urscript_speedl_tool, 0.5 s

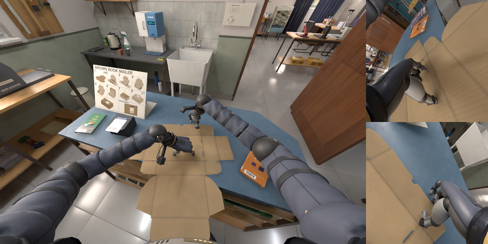R 66 552 507, 9 97 -24, -33 25 91, 30, tips 15 17 107, 16 80 108, 6 44 74, -10 40 66, -21 39 60. L 7 574 323, 1 99 15, -100 1 0, 57, tips 14 3 124, 15 -94 126, 6 -43 71, -10 -41 62, -22 -40 57. Base. Head 0 46. Camera 590, 0 72 70, 100 0 0

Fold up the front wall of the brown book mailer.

speedl(in_tool([0.003, 0.019, 0.055, 0.00, 0.00, 0.00]), a=5) # right
rq_move(177) # right
set_thumb([0.000, 0.000, 0.000]) # right
set_index([0.000, 0.000, 0.000]) # right
set_middle([0.000, 0.000, 0.000]) # right
set_ring([0.000, 0.000, 0.000]) # right
set_little([0.000, 0.000, 0.000]) # right
speedl(in_tool([0.000, 0.000, 0.000, 0.00, 0.00, 0.00]), a=5) # left
rq_move(143) # left
set_thumb([0.000, -0.019, 0.001]) # left
set_index([0.000, 0.018, 0.001]) # left
set_middle([0.000, 0.000, -0.005]) # left
set_ring([0.000, 0.000, -0.003]) # left
set_little([0.001, 0.000, -0.003]) # left
set_base([0.000, 0.000, 0.000])
set_head([0.00, 0.00])
